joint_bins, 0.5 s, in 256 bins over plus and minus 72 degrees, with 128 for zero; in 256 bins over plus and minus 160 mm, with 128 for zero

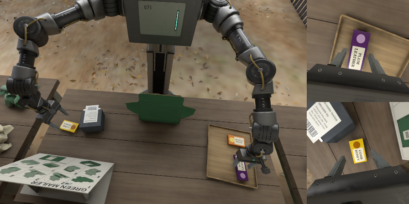R joints 90 52 -122 64 -53 27 -152, 556 -505 896, 4 26 -97, 99 -17 0, 78. L joints 79 30 -126 36 -40 20 -69, 687 480 833, 25 0 -97, -3 -100 0, 66. Torso joints 811. Base. Camera 889 28 1690, -54 -4 -84, -9 100 1

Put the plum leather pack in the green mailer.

128 128 128 128 128 128 128 180 125 126 127 123 130 131 128 136 128 128 128 128
